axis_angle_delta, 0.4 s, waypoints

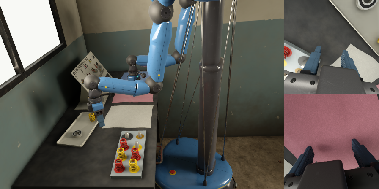R 390 10 830, 0 0 -100, 0 -100 0, 94. L 337 483 897, -1 1 -100, 72 -69 -1, 50. Base. Camera -333 1205 1545, 43 -77 -48, -89 -44 -9

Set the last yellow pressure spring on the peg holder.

right position: 0.0 0.0 0.0
left position: 13.3 -8.3 -0.7; rotation: 0.00 -0.03 1.00 15.5
base: 0.0 0.0 0.0
